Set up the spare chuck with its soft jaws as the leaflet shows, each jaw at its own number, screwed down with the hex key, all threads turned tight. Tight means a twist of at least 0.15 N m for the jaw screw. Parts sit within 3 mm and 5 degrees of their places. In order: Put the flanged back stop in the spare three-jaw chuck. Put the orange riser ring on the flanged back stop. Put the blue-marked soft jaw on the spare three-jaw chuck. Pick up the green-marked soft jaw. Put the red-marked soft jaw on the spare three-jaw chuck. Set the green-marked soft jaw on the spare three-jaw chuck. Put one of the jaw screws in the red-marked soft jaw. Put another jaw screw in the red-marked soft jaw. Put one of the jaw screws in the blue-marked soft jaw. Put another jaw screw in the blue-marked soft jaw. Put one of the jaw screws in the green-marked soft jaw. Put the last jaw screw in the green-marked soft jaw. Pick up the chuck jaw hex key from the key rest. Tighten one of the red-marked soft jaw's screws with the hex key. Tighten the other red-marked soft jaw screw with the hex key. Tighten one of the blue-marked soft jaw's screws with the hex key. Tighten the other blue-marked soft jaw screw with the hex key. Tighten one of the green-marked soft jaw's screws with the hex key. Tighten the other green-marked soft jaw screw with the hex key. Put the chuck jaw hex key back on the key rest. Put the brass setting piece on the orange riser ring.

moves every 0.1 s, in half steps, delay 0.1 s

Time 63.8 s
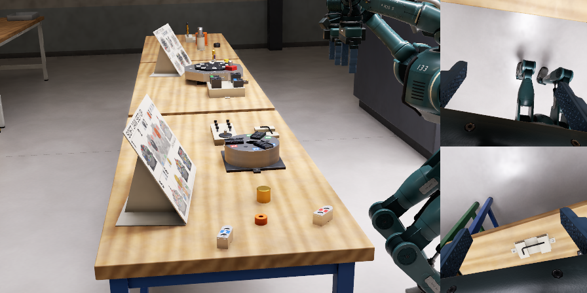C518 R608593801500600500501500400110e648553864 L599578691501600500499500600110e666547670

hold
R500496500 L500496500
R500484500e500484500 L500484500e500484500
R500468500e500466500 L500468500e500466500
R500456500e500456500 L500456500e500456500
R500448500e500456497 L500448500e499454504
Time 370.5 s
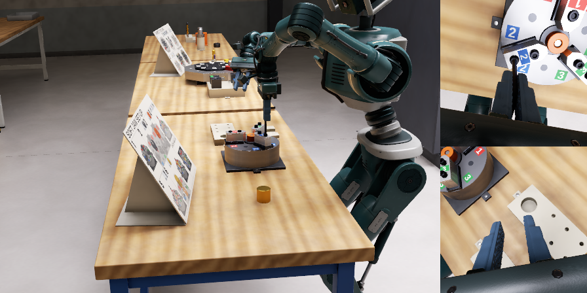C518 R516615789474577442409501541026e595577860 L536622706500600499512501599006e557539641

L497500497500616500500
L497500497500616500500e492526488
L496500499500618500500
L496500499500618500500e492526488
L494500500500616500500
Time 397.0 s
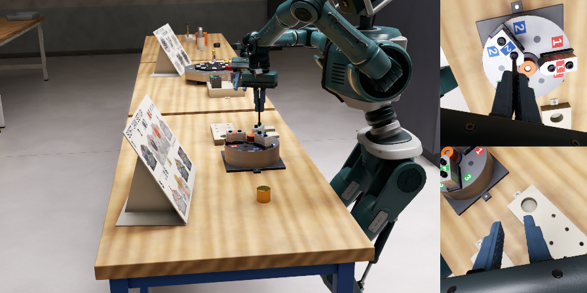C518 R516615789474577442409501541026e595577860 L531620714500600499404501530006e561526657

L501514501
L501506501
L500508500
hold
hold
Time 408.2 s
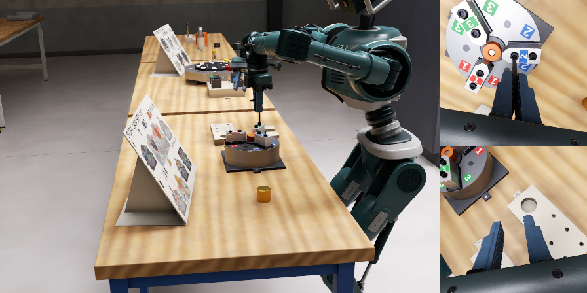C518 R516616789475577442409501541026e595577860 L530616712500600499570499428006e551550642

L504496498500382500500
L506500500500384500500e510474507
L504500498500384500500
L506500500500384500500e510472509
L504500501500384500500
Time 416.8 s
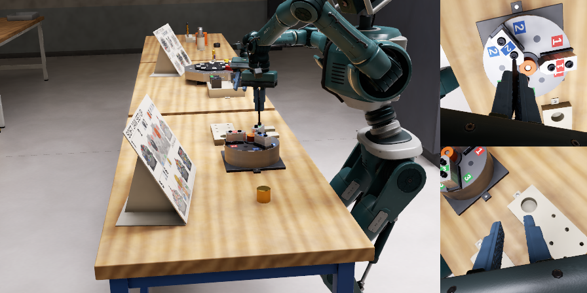C518 R516615789474577442409501541026e595577860 L531616714500600499404501529006e562525657

L500500500
hold
hold
L500520500
L500536500
L500530500
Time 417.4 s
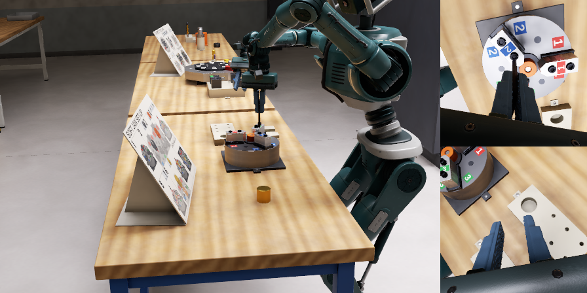C518 R516616789475577442409501541026e595577860 L531621714501600499404501529006e561526658

L500514500
L500508500
L500508500
hold
L500502500
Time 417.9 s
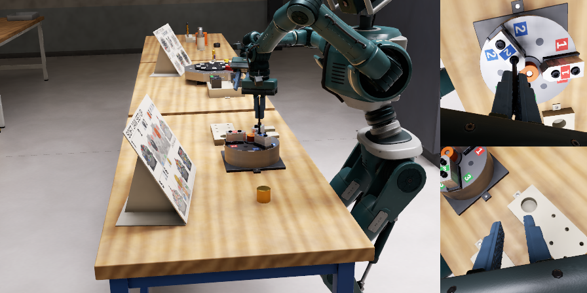C518 R516615789474577442409501541026e595577860 L531623714501600499404501529006e559528658

hold
hold
L501500499500544500500
L504500498500590500500
L503500497500606500500e486528471
L503500497501606499500
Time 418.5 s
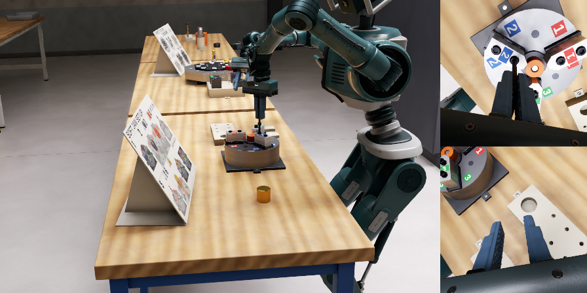C518 R516616789475577442409501541026e595577860 L532623713500600499441501580006e557532654

L501500499501606499500e486530474
L500500497500606500500
L500500497500608500500
L500500497501608499500e491528478
L498500496501606499500
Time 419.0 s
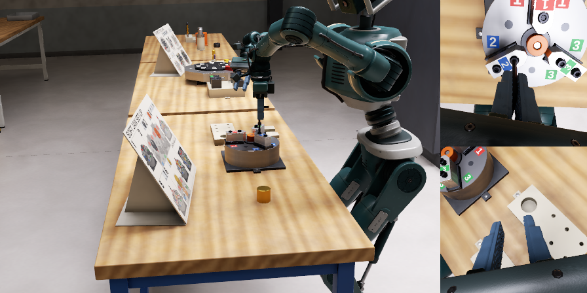C518 R516615789474577442409501541026e595577860 L532623712501600499527501596006e554540647

L499500499501606501500e492524485
L497500497501608501500
L496500499500608500500
L496500499500606500500e494522492
L497500500500606500500
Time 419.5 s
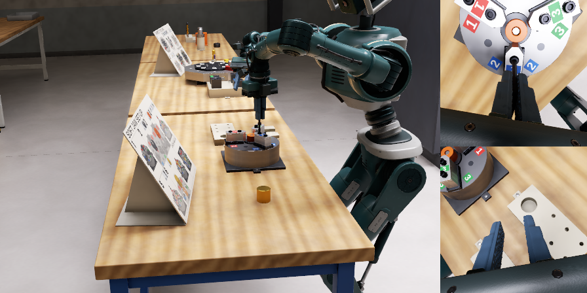C518 R516616789475577442409501541026e595577860 L531623712501600499598500518006e551547643

L496500502500608500500e494520492
L496500502501608499500
L496500502503608500500e494520495
L497500503501606501500
L497500503501606501500
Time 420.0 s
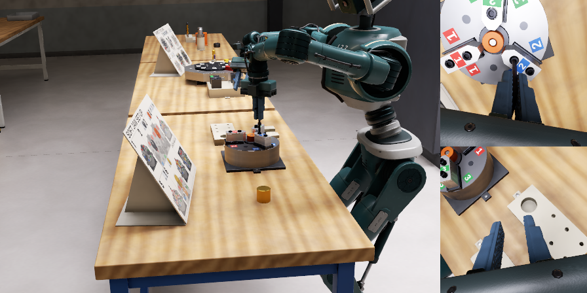C518 R516615789474577442409501541026e595577860 L530623712501600499574499433006e550553642

L499500504500602500500e496516499
L499500504500576500500
L500500503500546500500
L499500501501534501500
L499500501503532500500
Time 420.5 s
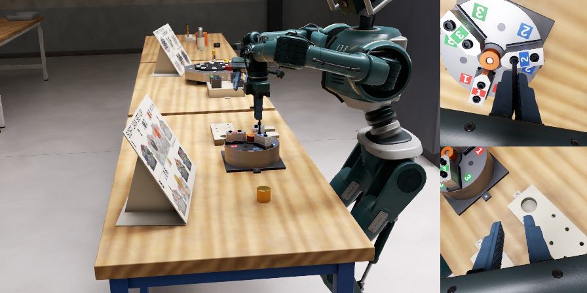C518 R516615789474577442409501541026e595577860 L530623712500600499517499401006e549556642

L499500501500530500500
L500500503500530500500
L500500503500532500500e500498500
L500500503500530500500
L499500501500522500500
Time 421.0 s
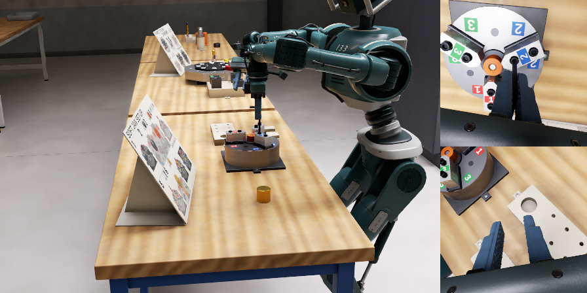C518 R516615789474577442409501541026e595577860 L530623713500600498489498401006e548557642

L499500501500516500500
L500500500500496500500
hold
hold
hold
